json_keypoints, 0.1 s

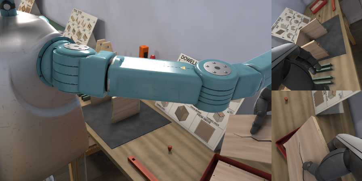R 407 -577 265, -65 -20 -73, 68 27 -68, 0, tips 32 40 121, 20 55 126, 5 44 120. L 450 423 184, -1 0 -100, -27 96 0, 37, tips 14 -21 125, 21 -72 125, 4 -72 125. Base. Camera -307 -688 739, 69 55 -48, 63 -78 1
{"right": {"points": [485.2, -552.7, 353.2, 400.4, -579.6, 272.0, 414.1, -574.2, 258.5], "thumb": [31.5, 39.7, 121.5], "index": [19.7, 55.1, 125.7], "middle": [4.7, 44.4, 120.3]}, "left": {"points": [450.3, 422.7, 303.8, 442.1, 450.3, 183.9, 457.2, 395.8, 183.7], "thumb": [14.4, -20.7, 124.7], "index": [21.2, -72.1, 125.2], "middle": [4.1, -72.3, 125.0]}, "base": [0.0, 0.0, 0.000]}

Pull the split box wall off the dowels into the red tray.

{"right": {"points": [484.0, -550.7, 355.3, 399.5, -577.7, 273.9, 413.2, -572.4, 260.4], "thumb": [15.2, 71.8, 103.5], "index": [18.7, 24.9, 108.6], "middle": [4.9, 43.1, 119.6]}, "left": {"points": [449.3, 424.6, 303.5, 441.1, 452.0, 183.6, 456.1, 397.6, 183.4], "thumb": [14.7, -20.7, 124.0], "index": [20.4, -71.4, 125.3], "middle": [3.8, -72.5, 125.0]}, "base": [-0.4, 0.8, 0.000]}
